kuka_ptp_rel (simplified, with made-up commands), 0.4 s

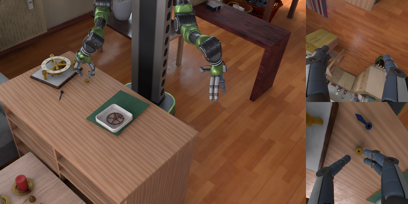R joints -26 9 80 -40 -86 -93, 516 -91 856, 1 0 -100, -51 86 -1, 30, tips 0 -24 146, 12 23 146, -12 23 146. L joints 41 35 74 -29 -110 -44, 532 686 1057, 33 34 -88, -94 6 -33, 126, tips 0 75 145, 12 -74 147, -12 -74 147. Torso joints 746. Base. Camera 1761 930 2073, -67 -32 -67, -46 89 4

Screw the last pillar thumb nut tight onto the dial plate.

R: PTP_REL {A1 -0.42, A2 0.22, A3 -0.92, A4 -0.10, A5 0.19, A6 0.54}
R: GRIP(30.5)
